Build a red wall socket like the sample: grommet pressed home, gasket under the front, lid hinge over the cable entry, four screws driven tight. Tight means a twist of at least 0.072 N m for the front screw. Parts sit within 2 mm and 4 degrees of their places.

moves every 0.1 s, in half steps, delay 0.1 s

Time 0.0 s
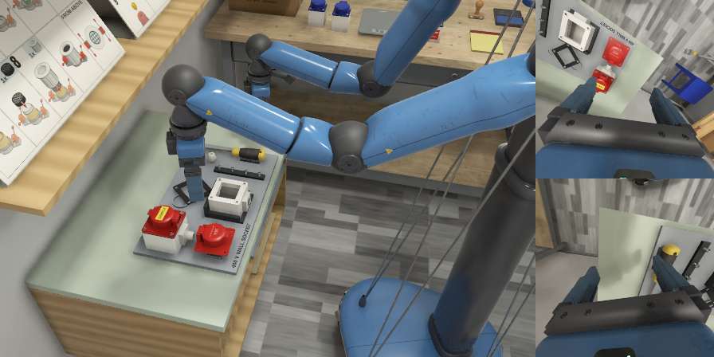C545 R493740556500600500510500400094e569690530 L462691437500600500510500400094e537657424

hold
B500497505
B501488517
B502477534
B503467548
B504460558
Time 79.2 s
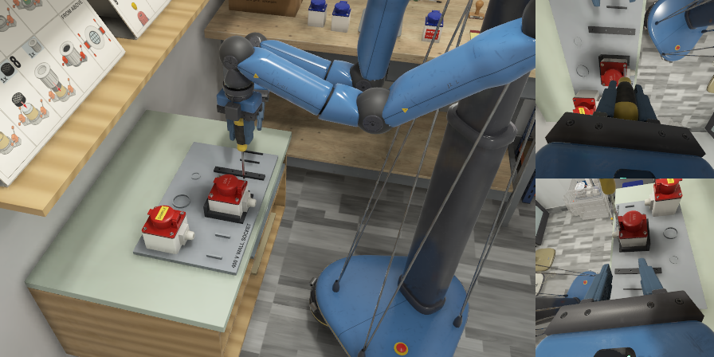C545 R486724522491564424401500511048e566696542 L483705488500600500596500471030e556667465

L500500500500444500500
L500500500500474500500
L500498500500492500500
L502498499500498500500
hold
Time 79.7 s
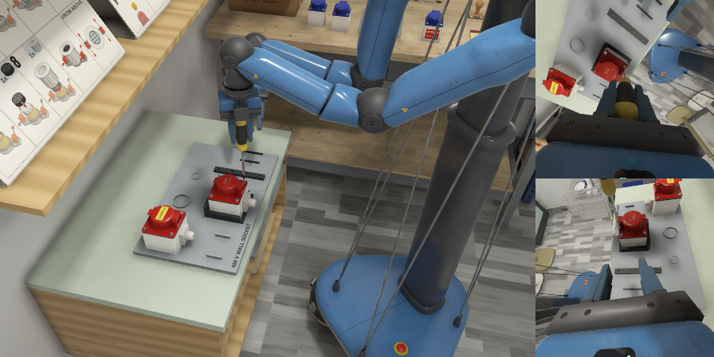C545 R486724522491564424401500511048e566696542 L483705488500600500599500515030e556667465

hold
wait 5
L501500502
hold
hold
hold
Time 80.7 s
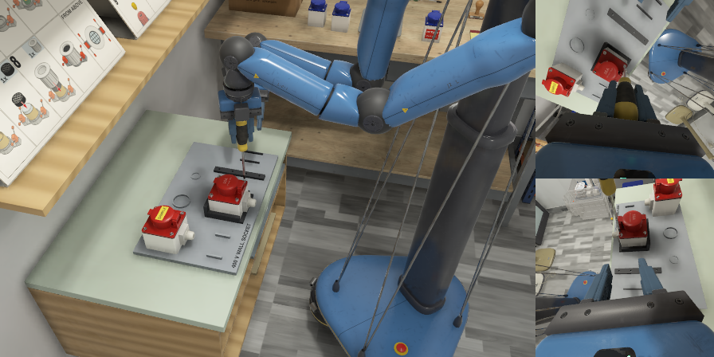C545 R486724522491564424401500511048e566696542 L483705489500600500599500515030e557667465

L501506502
L501510504
L501512504
L501512502500506500500
L503508500500546500500
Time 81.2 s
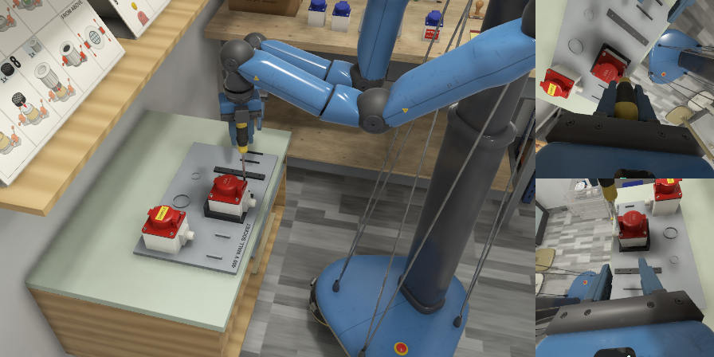C545 R486724522491564424401500511048e566696542 L483708489500600500599500515030e557667465

L503506500502586499500
L503506500502604499500
L503506500502608499500
L502506499502608499500
L503506498502608499500
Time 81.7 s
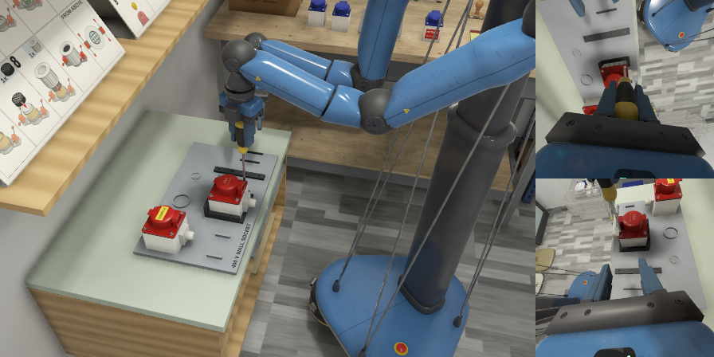C545 R486724522491564424401500511048e566696542 L483708489499600500577500436030e557668465

L503506498502608499500
L502504499500608500500
L502504499499608498500
L500504497499608498500
L500504497500608500500
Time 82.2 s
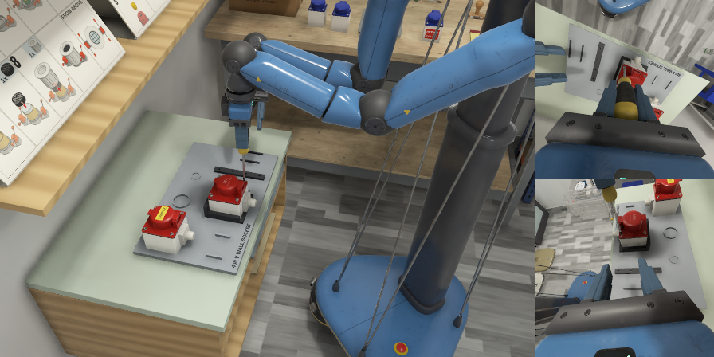C545 R486724522491564424401500511048e566696542 L484708489499600500485500401030e558668465

L500504497500608500500
L499504498499608498500
L499504498499608498500
L499504498500608500500
L499504498500608500500
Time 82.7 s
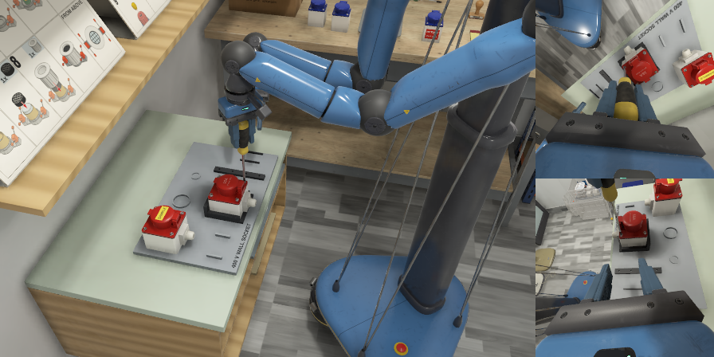C545 R486724522491564424401500511048e566696542 L483708488500600500407500462030e557668464

L497504500500608500500
L497504500500608500500
L498504501500608500500
L498504501500608500500
L498504501500610500500
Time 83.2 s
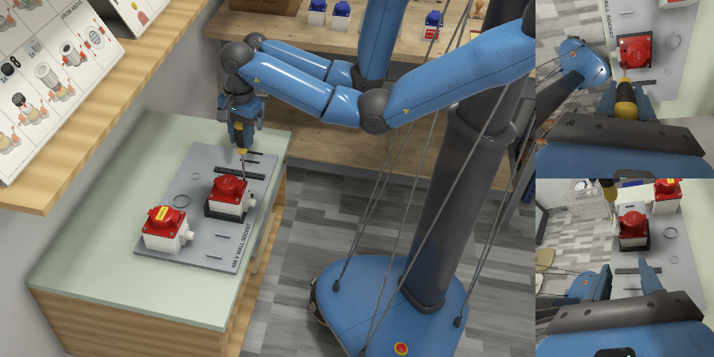C545 R486724522491564424401500511048e566696542 L483708488500600500420500560030e557667464

L500504503500602500500
L501504502501562502500
L500504500501520502500
hold
hold
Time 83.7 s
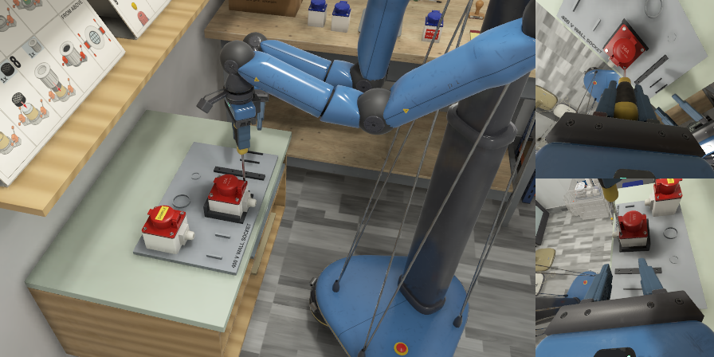C545 R486724522491564424401500511048e566696542 L483708489500600500467500594030e557667465

L500498500
L500492500500494500500
L500490500500454500500
L500494500500412500500
L502498499500396500500
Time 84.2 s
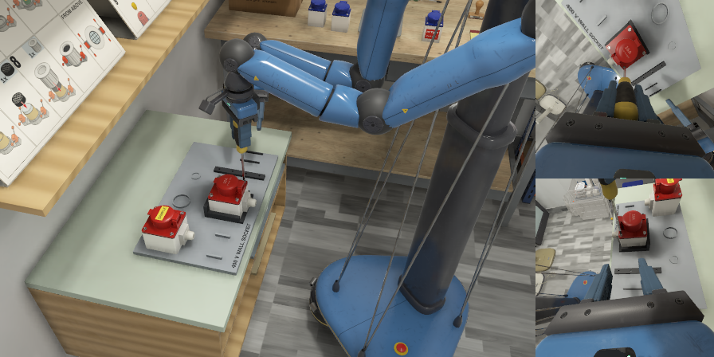C545 R485724522492564424401500511048e566696542 L483707489500600500445500583030e557667465

L503498498500394500500
L503498498500392500500
L502500499500392500500
L502500499502392499500
L503498500502394499500
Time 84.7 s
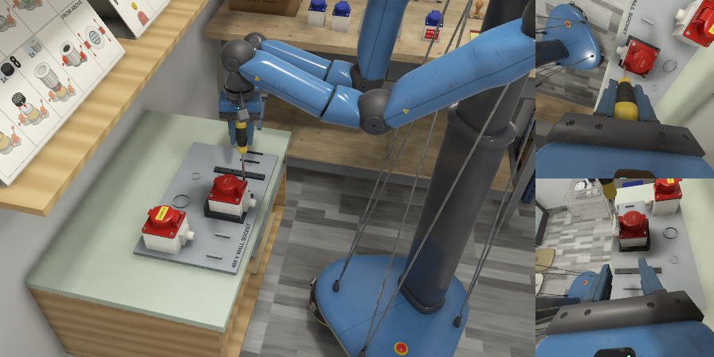C545 R486724522491564424401500511048e566696542 L483707488500600500400500496030e557668465

L503498500500392500500
L503500500499392498500
L501498502500392500500
L501498502500392500500
L502500503500392500500
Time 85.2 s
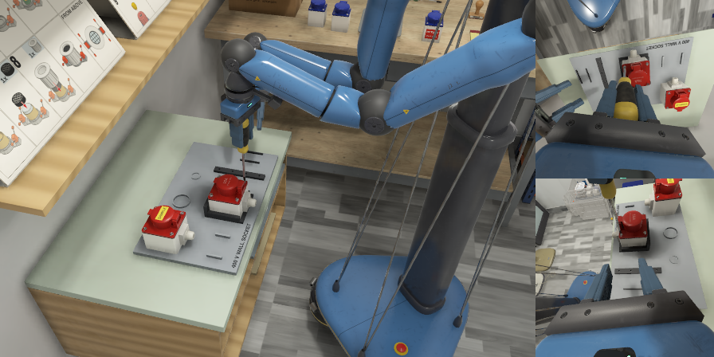C545 R486724522491564424401500511048e566696542 L484707488500600500453500412030e557668465

L501498502500392500500
L501498502500392500500
L501498502500392500500
L500500503500392500500
L498500501500392500500
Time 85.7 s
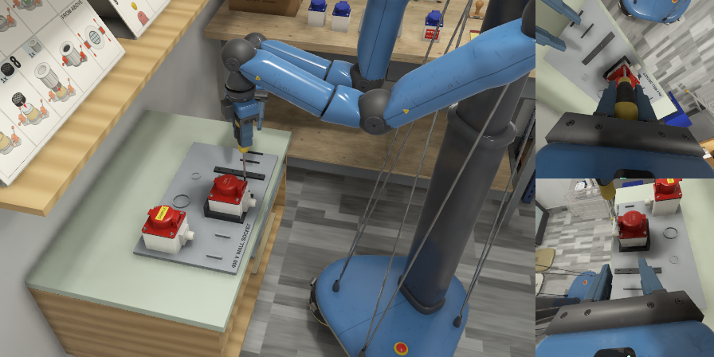C545 R486724522491564424401500511048e566696542 L484707489500600500553500415030e557668465

L498498501500392500500
L498498501500392500500
L500500500500394500500
L500500500500394500500
L500498500500392500500
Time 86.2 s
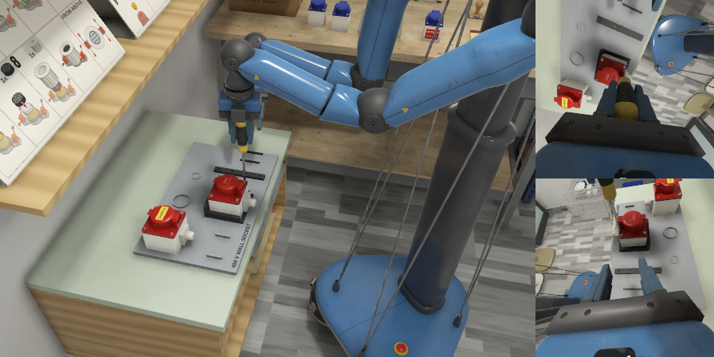C545 R486724522491564424401500511048e566696542 L483707489500600500600500502030e557667465

L497500500500400500500
L499506498500438500500
L500508500500486500500
L503506500500542500500
L504504502501588502500
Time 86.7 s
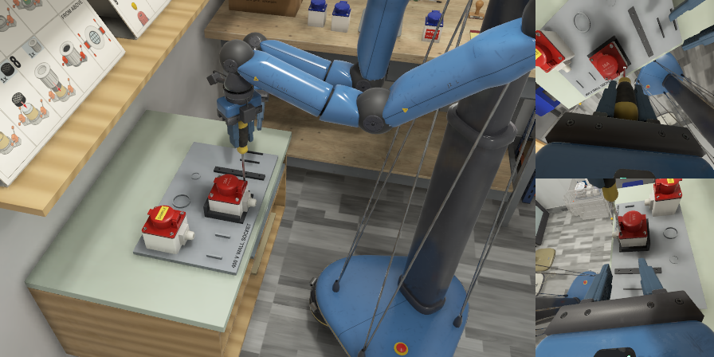C545 R486724522491564424401500511048e566696542 L483708489500600500586500551030e557667465

L503504500500606500500
L503502500500608500500
L503502500500610500500
L502502499500608500500
L502502499502608499500
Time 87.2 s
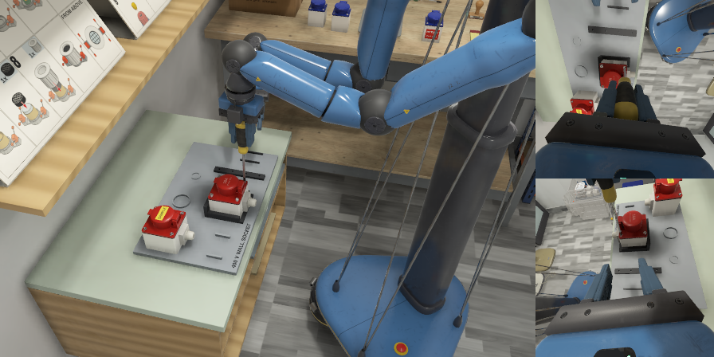C545 R486724522491564424401500511048e566696542 L484708489499600500589501455030e558668465

L502502499500608500500
L502502499500610500500
L502502499499610498500
L500502497499608498500
L500502497500608500500
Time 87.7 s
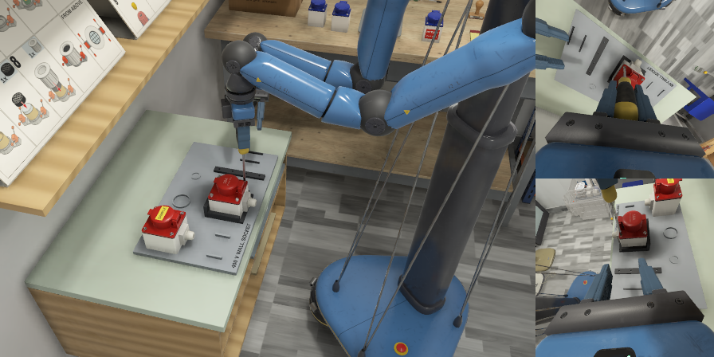C545 R486724522491564424401500511048e566696542 L484708489500600500506500400030e558668465

L500502497500606500500
L499502498500608500500
L499502498500608500500
L499502498500608500500
L499502498498608501500
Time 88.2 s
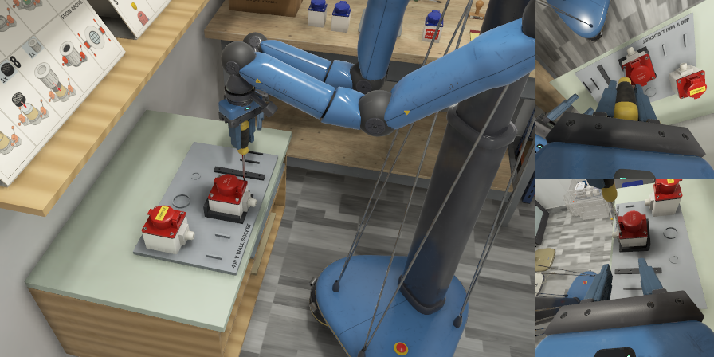C545 R486724522491564424401500511048e566696542 L483708488500600501417500444030e558668464

L498502501498608501500
L498502501498608501500
L498502501500608500500
L497502500500608500500
L498502501500608500500
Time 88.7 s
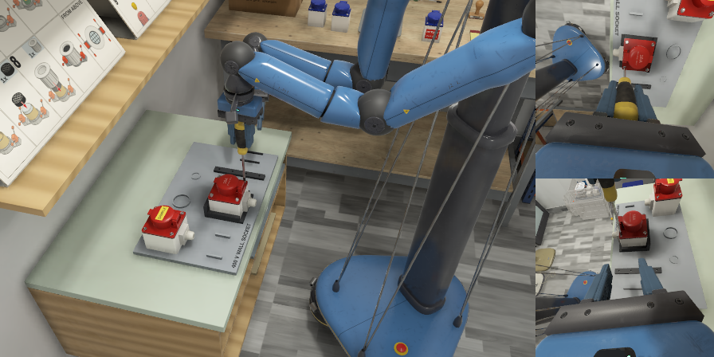C545 R486724522491564424401500511048e566696542 L483708488500600500410500543030e557668464

L498502501500608500500
L500502503500600500500
L500502500500562500500
L500502500
hold
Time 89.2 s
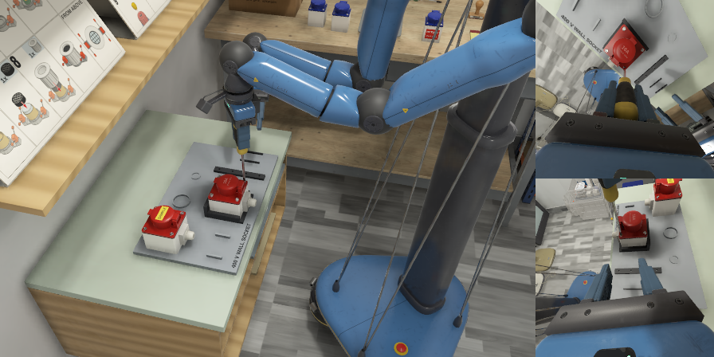C545 R486724522491564424401500511048e566696542 L483708489500600500468500595030e557667465

hold
L500496500
L500492500500492500500
L500492500500454500500
L502496499500412500500
L502498499500396500500
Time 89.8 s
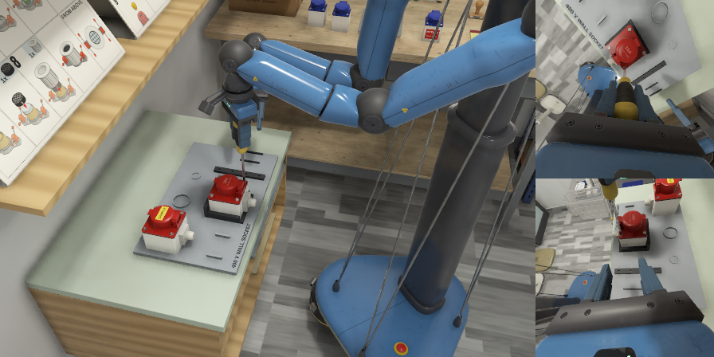C545 R485724522492564424401500511048e566696542 L483707489500600500446500584030e557667465

L503498498500392500500
L502498499500392500500
L503498500499392498500
L503498500499392498500
L503500500500392500500
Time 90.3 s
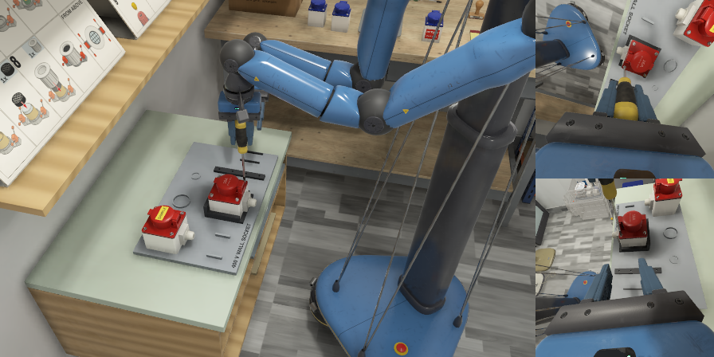C545 R486724522491564424401500511048e566696542 L483707488500600500400500496030e557667464

L503500500500392500500
L503498500500392500500
L503498500500394500500
L501500502500394500500
L501498502500392500500
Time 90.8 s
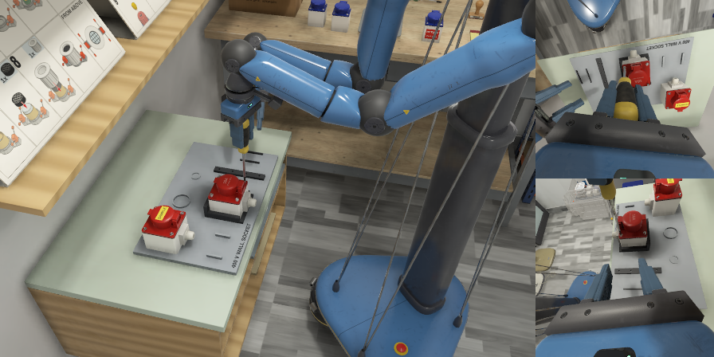C545 R486724522491564424401500511048e566696542 L484707488500600500453500412030e557668464

L501498502500392500500
L501498502500392500500
L500498503500392500500
L500498503500392500500
L498500501500392500500
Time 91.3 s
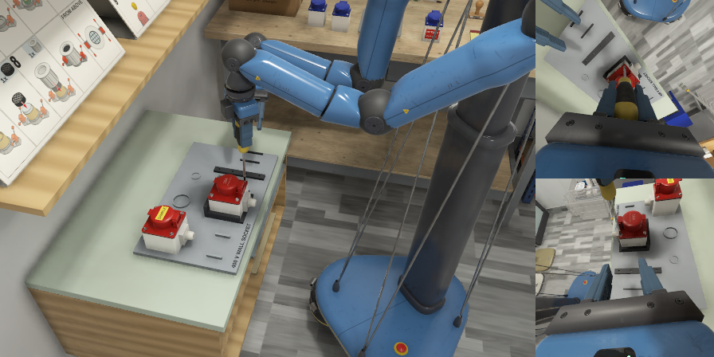C545 R486724522491564424401500511048e566696542 L484707489500600500552500415030e557668465

L498500501500392500500
L500498500500392500500
L500498500500392500500
L498500501500392500500
L498500501500392500500
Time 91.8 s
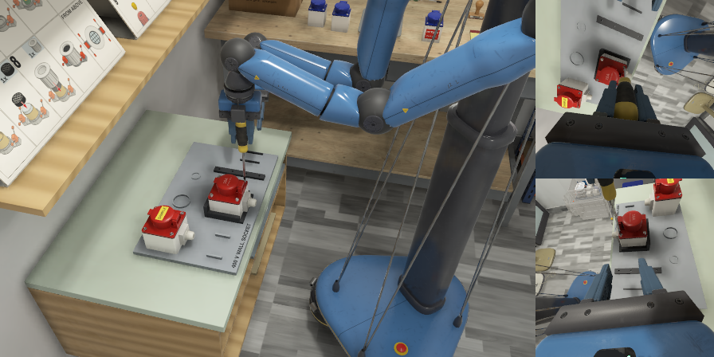C545 R486724522491564424401500511048e566696542 L483707489500600500600500502030e557667465

L499500498500398500500
L499504498501438502500
L500508500501486502500
L503508500500542500500
L503504500500588500500
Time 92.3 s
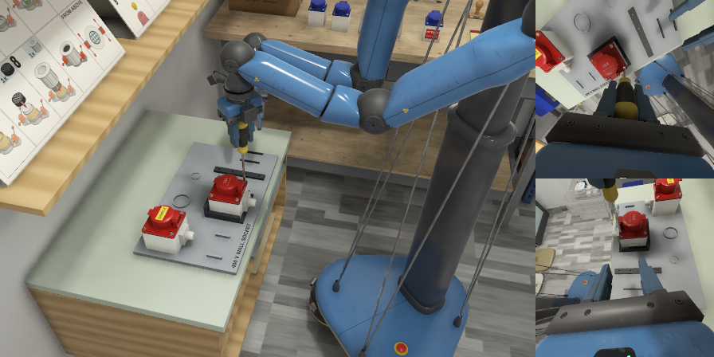C545 R486724522491564424401500511048e566696542 L483708489500600500586500552030e557667465

L503504500500606500500
L503502500500608500500
L503502500500610500500
L502502499500610500500
L502502499500610500500
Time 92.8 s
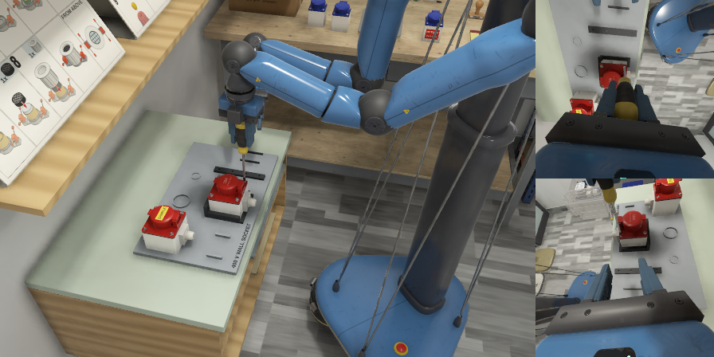C545 R486724522491564424401500511048e566696542 L483708489499600500589501455030e558668465

L502502499499608498500
L502502499499608498500
L502502499500608500500
L500502497500608500500
L500502497499608498500
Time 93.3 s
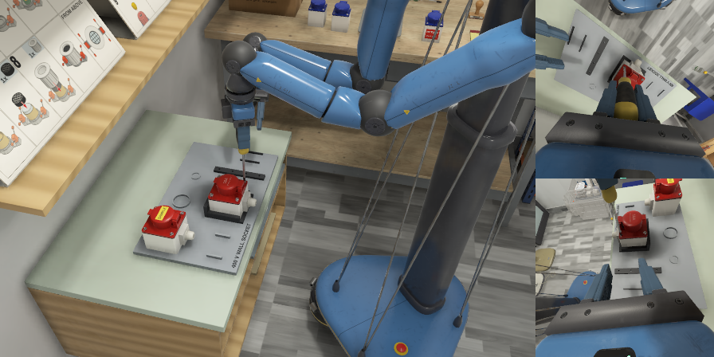C545 R486724522491564424401500511048e566696542 L484708489499600500506500400030e558668465

L500502497499608498500
L500502497500608500500
L500502497500608500500
L499502498499606498500
L499502498499608498500
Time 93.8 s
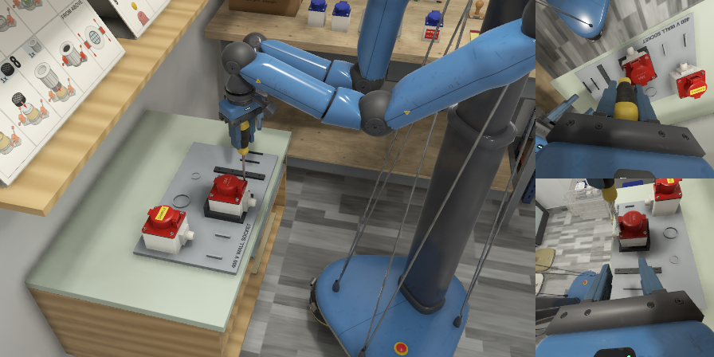C545 R486724522491564424401500511048e566696542 L483708488500600501417500444030e558668464

L499502498498608501500
L500502500498608501500
L498502501498608501500
L497502500500608500500
L497502500500608500500
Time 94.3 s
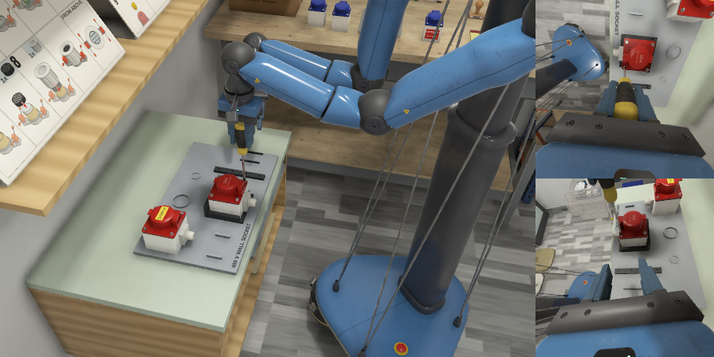C545 R486724522491564424401500511048e566696542 L483708489500600500410500543030e557668464

L498502501500608500500
L500502503498600501500
L501502502498562501500
L500502500
hold
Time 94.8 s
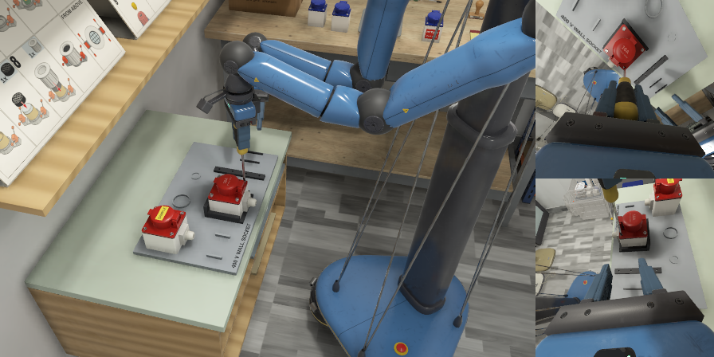C545 R486724522491564424401500511048e566696542 L483708489500600500468500595030e557667465

hold
L499496498
L500492500500492500500
L500492500500454500500
L502494499500412500500
L503496498500394500500
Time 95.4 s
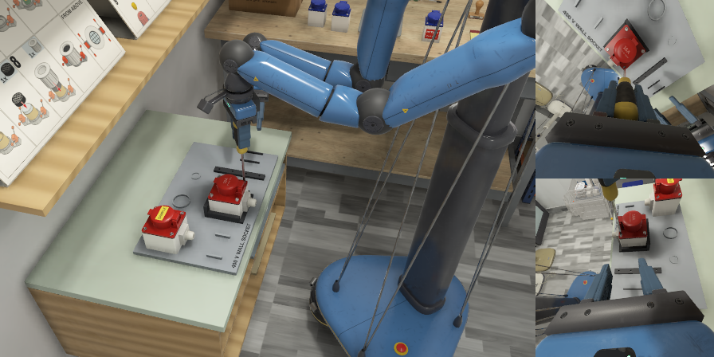C545 R485724522492564424401500511048e566696542 L483707489500600500454500589030e557667465

L503498498500394500500
L502500499500394500500
L502500499500392500500
L503500500500392500500
L503498500500392500500
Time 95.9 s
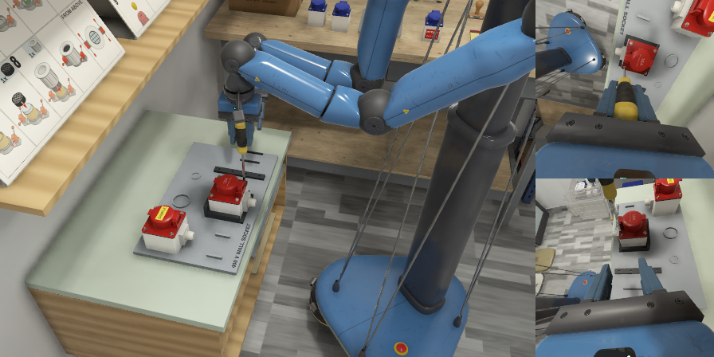C545 R486724522491564424401500511048e566696542 L483707488500600500400500506030e557668464

L503498500502392499500
L503498500502392499500
L501498502500392500500
L501500502500392500500
L501500502500392500500
